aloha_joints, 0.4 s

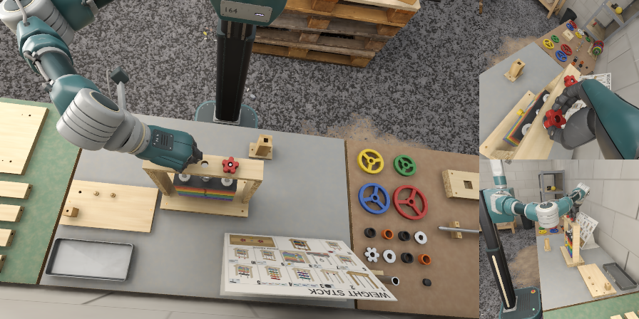R joints 82 47 -70 93 114 -81 -51, 518 -99 369, -1 0 -100, -11 99 0, 25, tips 14 27 124, 24 64 125, 5 69 125, -10 43 56, -22 42 51. Torso joints 758. Base. Camera 719 0 933, -35 7 -93, -8 99 10
[1.432, 0.819, -1.229, 1.617, 1.987, -1.405, -0.885, 0.26, 0.014, 0.027, 0.124, 0.024, 0.064, 0.125, 0.005, 0.069, 0.125, -0.010, 0.043, 0.056, -0.022, 0.042, 0.051, 0.758, 0.000, 0.000, 0.000]

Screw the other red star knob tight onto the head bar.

[1.433, 0.933, -1.270, 1.829, 1.739, -1.165, -0.324, 0.10, 0.015, 0.047, 0.118, 0.023, 0.059, 0.123, 0.006, 0.055, 0.120, -0.010, 0.043, 0.056, -0.022, 0.042, 0.051, 0.761, 0.000, 0.000, 0.000]
